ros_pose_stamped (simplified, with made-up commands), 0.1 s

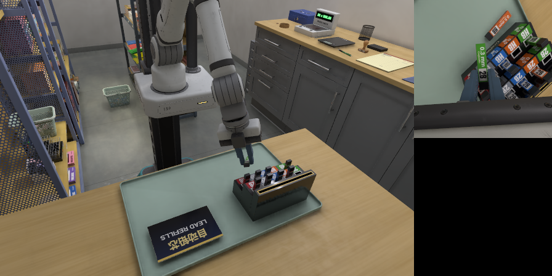R 608 87 969, 18 26 -95, 50 81 32, 15. Base. Camera 1066 -228 1460, -73 30 -61, 36 93 2
pose: {position: {x: 0.6078, y: 0.0866, z: 0.9687}, orientation: {x: 0.271, y: 0.949, z: 0.152, w: 0.051}}
gripper: {position: 0.0152}
base: {forward: 0.0000, left: 0.0000, turn_left: 0.000}

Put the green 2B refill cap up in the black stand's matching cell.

pose: {position: {x: 0.6228, y: 0.1100, z: 0.9916}, orientation: {x: 0.189, y: 0.959, z: 0.151, w: 0.150}}
gripper: {position: 0.0114}
